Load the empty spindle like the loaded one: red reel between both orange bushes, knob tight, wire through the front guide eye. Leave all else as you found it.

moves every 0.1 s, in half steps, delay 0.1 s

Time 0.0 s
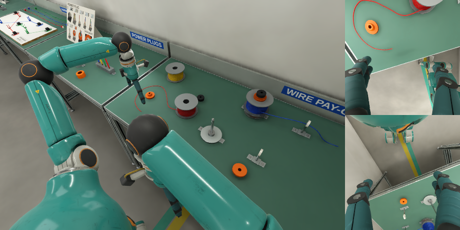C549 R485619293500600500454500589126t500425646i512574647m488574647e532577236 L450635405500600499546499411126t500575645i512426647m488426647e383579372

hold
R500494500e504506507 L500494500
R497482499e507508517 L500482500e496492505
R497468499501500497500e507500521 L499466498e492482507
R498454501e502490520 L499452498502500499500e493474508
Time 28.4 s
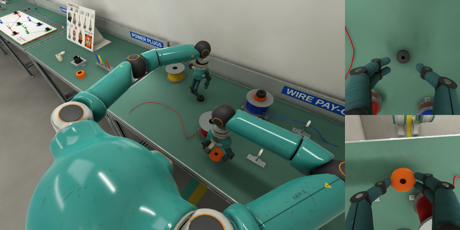C549 R531662340500600500424500565048t500467645i512532646m488532646e584602286 L526664431500600500578500563054t500537646i512466647m488466647e456602406

R502426560 Li500498500m500498500
R500440577e472464553
R501454587e466470559
R502464591502500499500
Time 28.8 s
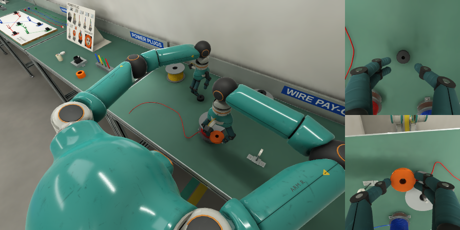C549 R532646352500600500424500565048t500467645i512532646m488532646e580593294 L526664431500600500578500563050t500535646i512467646m488467646e456602406

R502470591
R502486575
R502502554
R501506528
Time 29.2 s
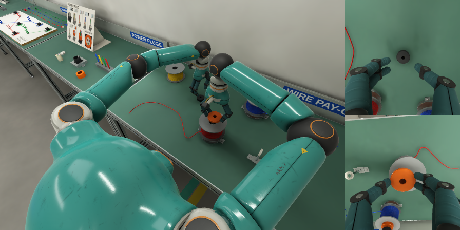C549 R532640370500600499424500565048t500467645i512532646m488532646e572590306 L526664431500600500578500563051t500535646i512467646m488466646e456602406

hold
hold
hold
hold
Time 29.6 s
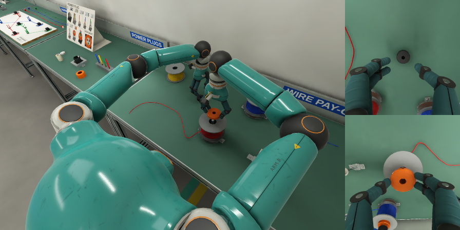C549 R532641374500600500424500565048t500467645i512532646m488532646e570591309 L526664431500600500578500563051t500535646i512467646m488466646e456602406

R499508498499500498500 L501520504
R497516500497500497500 L502540506
R497520500 L501550504
R500518500 L501546504
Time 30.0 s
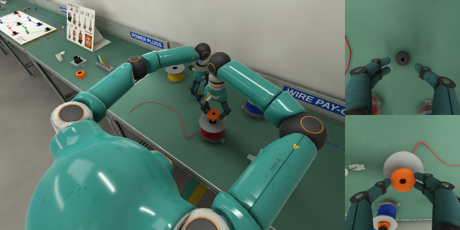C549 R531642373501600499424501565048t500467645i512532646m488532646e569591309 L527668432500600499578500563051t500535646i512467646m488466646e457604405

R500524500 L501542502
R500530500 L500534500
R499534498 L499522498
R499534498
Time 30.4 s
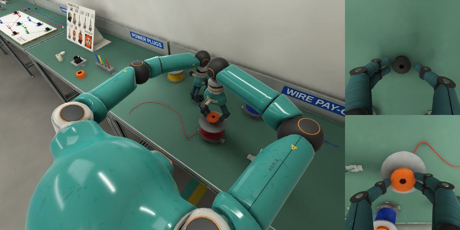C549 R532648373501600499424502565048t500467645i512532646m488532646e570594309 L527677432500600499578500563051t500535646i512467646m488466646e458609404

R500522500
hold
hold
hold
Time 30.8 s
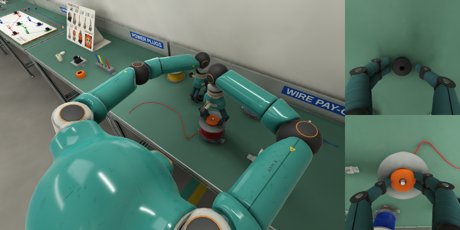C549 R531652373501600499424501565048t500467645i512532646m488532646e570597309 L527678432500600500578500563051t500535646i512467646m488466646e458609404

Rt500507498i500495499m500495499 L501498502t500491500i500508500m500508500
R500504500t500501500i500500501m500500501 Lt500488500i500512500m500512500
Rt500499500i500502500m500502500 Lt500489500i500511500m500512500
R502500499t500498500i500503500m500503500 Lt500491498i500506499m500506499
R505484496498488501500t500497500i500504500m500504500 Lt500481493i500513496m500514496
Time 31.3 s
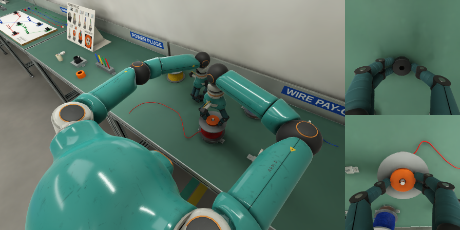C549 R531652373501600499424501565050t500465646i512532646m488532647e570597309 L527678432500600499578500563033t500526646i512476647m488475647e458609404

R509464492501476502500t500492500i500509500m500509500 L500500500t500470485i500522491m500523491
R518458484504468502500t500493500i500507500m500508500e517474477 Lt500469484i500524490m500525490
R526468478504466502500t500496500m500505500e524480466 L500498500t500468484i500526490m500527490
R533484471504466502500e528492459 L502494499m500528489
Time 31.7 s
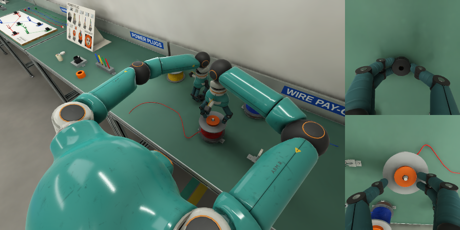C549 R533646372500600501415500553064t500459646i512540646m488540647e572594306 L527678432500600499578500563029t500522644i512476646m488476646e458609404

R538496467504466502500 L500486497500498500500
R544506462504466502500 L501466492500486500500i500527489
R548508458506466500500 L503448482502474499500
R551514453506466500500 L503450470500468500500
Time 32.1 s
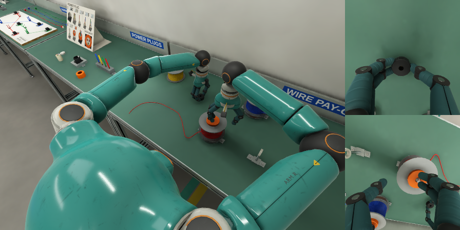C549 R541644365498600504405497530067t500458646i512541646m488541647e579594296 L527674431500600500575500566029t500522644i512477646m488476646e457607404

R551516453504466502500 L503462463500466500500
R553516454504466502500 L504468459500464500500
R553516454506466500500 L504470456500462500500
R553516454506466500500 L505470448498462501500
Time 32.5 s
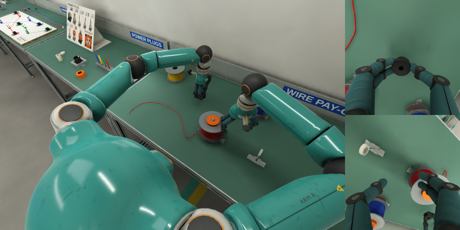C549 R553648355496600508400496505067t500458646i512541646m488541647e585596282 L528665424500600500556499583029t500522644i512477646m488476646e455602406

R553516454504466502500 L505470442498464501500
R553516454504466502500e512498431 L505470442500464500500
R553516454506466500500e509496431 L505470442500462500500
R553516454506466500500e506498434 L507470441499462498500e504480499
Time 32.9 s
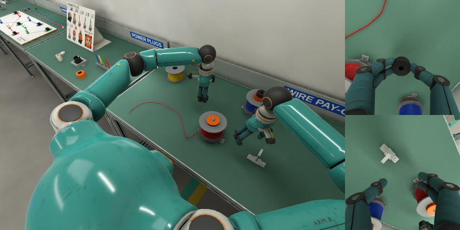C549 R564651345493599511402495480067t500458646i512541646m488541647e589597266 L529658412500600500532500595029t500522644i512477646m488476646e454599407

R553516454506466500500e503500439 L507472441499464498500
R554516456506466500500e500498442 L507470441500464500500
R551518455504466502500 L506470439498462501500
R550516457506466500500 L507468441500462500500
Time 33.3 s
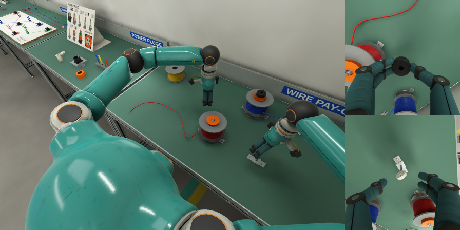C549 R576655336489599513410496456067t500458646i512541646m488541647e590597253 L530652400500600501505499600029t500522644i512477646m488476646e455595406

R547516459506466500500 L505472442500462500500
R542516466506466500500 L505470442499462498500
R536518471506466500500 L505472442499462498500
R530524474506472500500 L507476447500464500500
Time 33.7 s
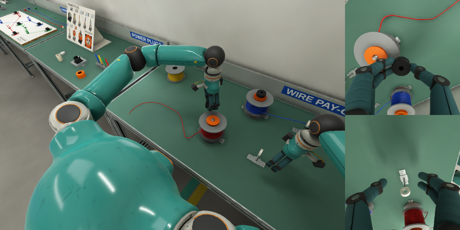C549 R586658327485598514424498435067t500458646i512541646m488541647e589597244 L531645387500600500477500597029t500522644i512477646m488476646e458592404

R526528478503480500500 L508480451498464501500
R515518487503490500500 L504490456498464501500
R505506496 L504498462500464500500
L503512470499466498500
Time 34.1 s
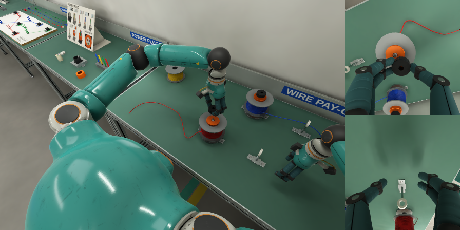C549 R591663323482597515435500424067t500458646i512541646m488541647e588598240 L532641376500600500452500588029t500522644i512477646m488476646e462590402

L503526479499470498500
L499522490500482500500
hold
L500500500
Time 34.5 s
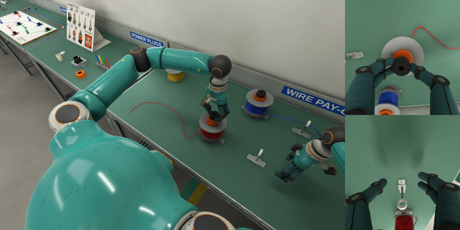C549 R591663323483597515435500424067t500458646i512541646m488541647e588598240 L533645371500600500435500576029t500522644i512477646m488476646e464591401

hold
hold
L497506503497500497500
L494510505493500495500
L495510504
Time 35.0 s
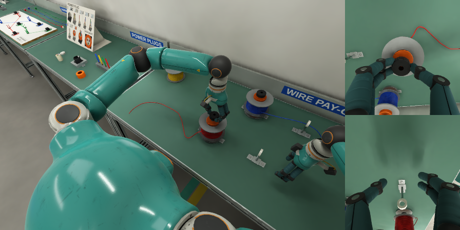C549 R591663323483597515435500424067t500458646i512541646m488541647e588598240 L533645371501600499435501576029t500522644i512477646m488476646e463592401

L498506501499500498500
L502506499
L500508500t500469485m500528488
L500508500
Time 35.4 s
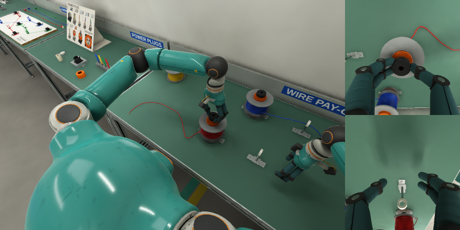C549 R591663323483597515435500424067t500458646i512541646m488541647e588598240 L532647372502600497435504576029t500522644i512477646m488476646e461593402

L500504500
hold
hold
L500502500500532500500
L500500500500566500500
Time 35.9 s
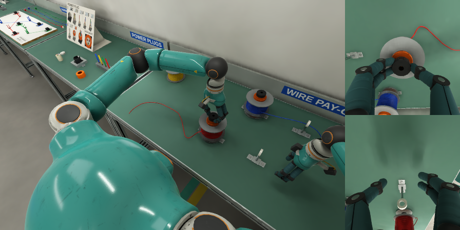C549 R591663323483597515435500424067t500458646i512541646m488541647e588598240 L532647372503600497435504576029t500522644i512477646m488476646e461593402

L500500500500590503500
L500500500500600503500
L499500498500604500500
L499500498500606500500
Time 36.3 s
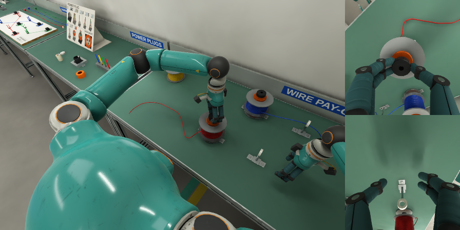C549 R591663323483597515435500424067t500458646i512541646m488541647e588598240 L532647372500600496488504599029t500522644i512477646m488476646e462594402

L499502498500606503500
L497500497500606503500
L496500498501606502500
L496502498501606502500
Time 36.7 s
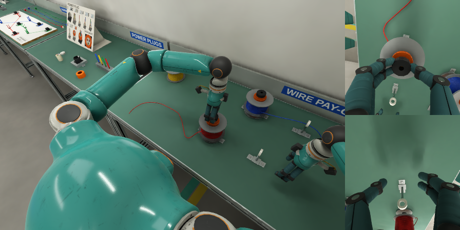C549 R591663323483597515435500424067t500458646i512541646m488541647e588598240 L533647372498600497561504579029t500523645i512477646m488476646e464595401

L494500500500606503500
L494500500500606503500
L494500500500606503500
L493500501500606503500
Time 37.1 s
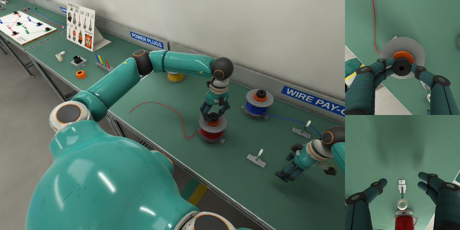C549 R591663323483597515435500424067t500458646i512541646m488541647e588598240 L533647372497600499599503513029t500523645i512478646m488477646e465595400

L493500501500606503500
L493500501501604502500
L494500502501604502500
L493500504503606503500
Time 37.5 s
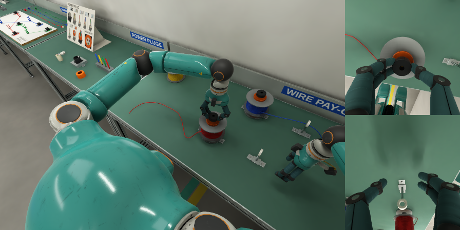C549 R591663323483597515435500424067t500458646i512541646m488541647e588598240 L533647372498600502580503440029t500524645i512478646m488477646e465595400

L493500504503606503500
L494502505501604504500
L494500505500604503500
L494500505501606502500
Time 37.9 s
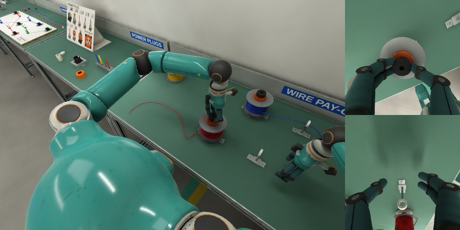C549 R591663323483597515435500424067t500458646i512541646m488541647e588598240 L533648371500600503515503401029t500523645i512478646m488477646e465595401

L495502507503606500500
L495502507501604502500
L497500505501604502500
L497500505503604500500
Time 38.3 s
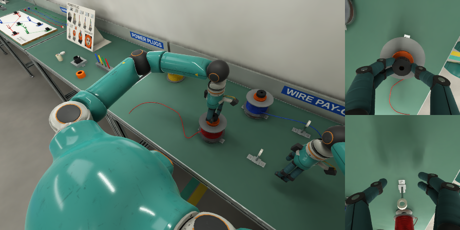C549 R591663323483597515435500424067t500458646i512541646m488541647e588598240 L532648371503600502441503419029t500523645i512477646m488477646e463595402

L497502505503606500500
L498500507501604502500
L500500506501594502500
L498502504502578499500
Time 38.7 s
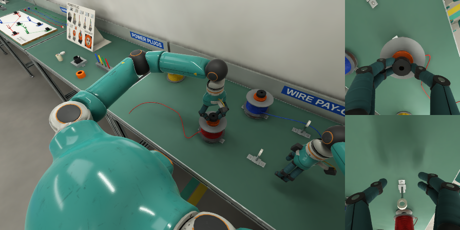C549 R591663323483597515435500424067t500458646i512541646m488541647e588598240 L532648371503600500401503484029t500523645i512477646m488477646e462596402

L498500504502548499500
hold
hold
hold
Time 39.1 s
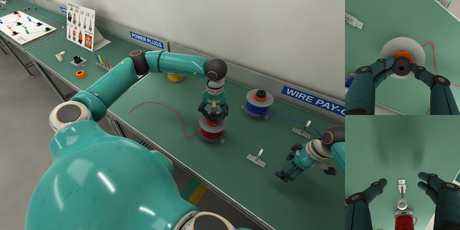C549 R591663323483597515435500424067t500458646i512541646m488541647e588598240 L532648372504600499402504522029t500523645i512477646m488477646e462596402

Lt500483495i500514496m500514496
Lt500501500i500501500m500501500
Lt500501500i500499500m500499500
L500500503500494500500t500502500i500498500m500498500
L500500503500466500500t500503500i500497500m500497500
L500500503500434500500t500505500i500496500m500496500
L500500500502412499500t500505500i500496500
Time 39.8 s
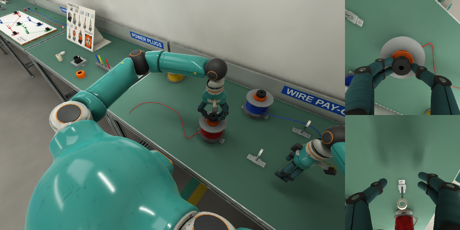C549 R591663323483597515435500424067t500458646i512541646m488541647e588598240 L532648372504600499401504512036t500526645i512473646m488473646e462596402

L502500499500400497500i500497500
L502498499500394497500
L500500500499394498500m500499500
L500500500500394500500
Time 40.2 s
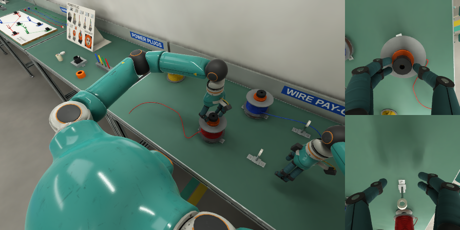C549 R591663323483597515435500424067t500458646i512541646m488541647e588598240 L532648372503600502417504444044t500531645i512470647m488470647e462595402

L500500500500394500500
L500500500502394499500
L500500500500394497500e506492498
L502500499499394498500
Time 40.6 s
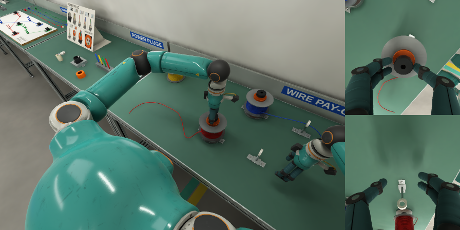C549 R591663323483597515435500424067t500458646i512541646m488541647e588598240 L532648372500600504480504402045t500531645i512469647m488470647e464595401

L500500500499392498500
L500498500502392499500
L500500500502394499500
L500500500499394498500t500500501
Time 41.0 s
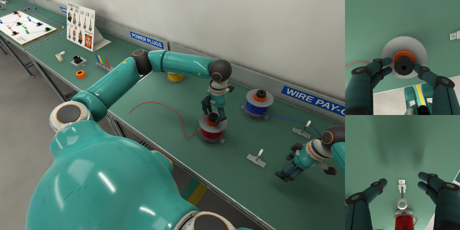C549 R591663323483597515435500424067t500458646i512541646m488541647e588598240 L532647372498600503556504417045t500531645i512469647m488470647e465594401

L500500500499394498500
L501500502500394500500
L500500500500394500500
L500500500502392499500
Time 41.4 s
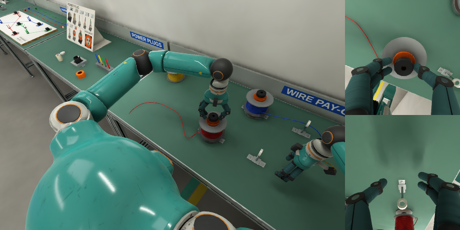C549 R591663323483597515435500424067t500458646i512541646m488541647e588598240 L532648372496600500598504481045t500532646i512469647m488470647e465595400

L500500500502392499500
L500500500499394498500
L500500500499394498500
L498500501500394500500
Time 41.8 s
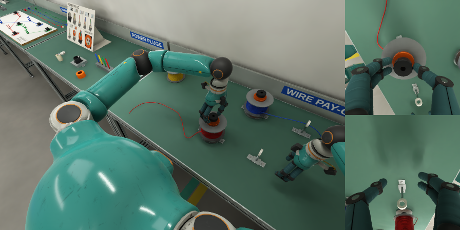C549 R591663323483597515435500424067t500458646i512541646m488541647e588598240 L532647372497600498583504556045t500531646i512469647m488470647e464595401

L498502501500394500500
L500502500502394499500
L500500500502394499500
L500498500499392498500
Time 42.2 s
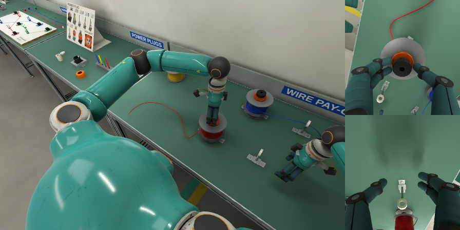C549 R591663323483597515435500424067t500458646i512541646m488541647e588598240 L532648372499600496519504598045t500531646i512469647m488470647e463595402

L500500500499394498500
L500500500500404500500
L500500500500420500500
L500500500500452500500
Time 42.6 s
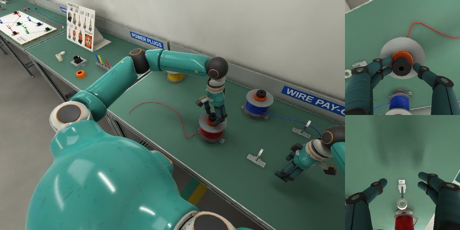C549 R591663323483597515435500424067t500458646i512541646m488541647e588598240 L532648372502600497446504584045t500531646i512469647m488470647e462594402

hold
L500500500500498500500
hold
Lt500495500i500504500m500504500
Lt500494500i500510500m500505500
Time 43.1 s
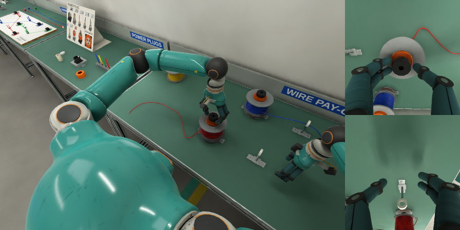C549 R591663323483597515435500424067t500458646i512541646m488541647e588598240 L532648372502600497430504571045t500531646i512469647m488470647e462594403

L500502500t500494500i500505500m500505500
Lt500494500i500505500m500505500
Li500499500m500505500
Lt500493498i500506499m500505499
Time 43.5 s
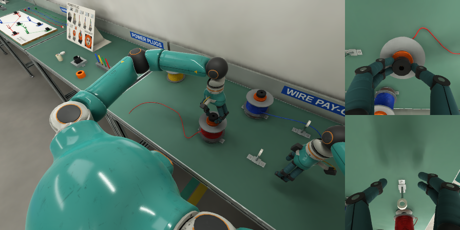C549 R591663323483597515435500424067t500458646i512541646m488541647e588598240 L532648372502600497430504571033t500525646i512475647m488474647e462594403

Lt500480492i500516495m500515495
Lt500470485i500525491m500523491
L500500500500506500500
L500500500500532500500i500524491m500523492
L500500500500564500500i500525491
L500500500500588500500t500471486m500524491
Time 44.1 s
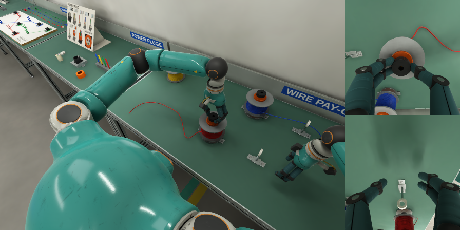C549 R591663323483597515435500424067t500458646i512541646m488541647e588598240 L532648372502600497437504578029t500522645i512476646m488476646e462594403

L500500500501600502500
L499500498501606502500
L499500498501606502500
L497500497500606503500
